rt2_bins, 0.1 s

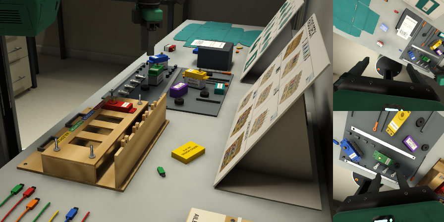R 482 -226 121, -1 -1 -100, 36 -93 0, 44. L 563 111 319, 0 0 -100, 0 -100 0, 110. Base. Camera 526 -1298 431, 2 90 -43, 100 0 3

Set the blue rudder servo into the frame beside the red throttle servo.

0 133 150 125 128 128 142 152 128 128 128 128 128 128 0 128 128 128
